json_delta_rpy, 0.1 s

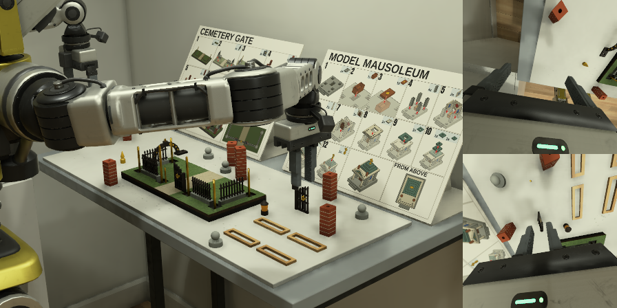R 505 -285 83, 0 0 -100, -100 0 0, 26. L 380 380 151, 0 0 -100, 0 -100 0, 110. Base. Camera -445 -1271 618, 58 74 -33, 78 -63 -3

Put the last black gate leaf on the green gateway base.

{"right": {"position": {"x": 0.0, "y": -0.1, "z": -8.7}}}
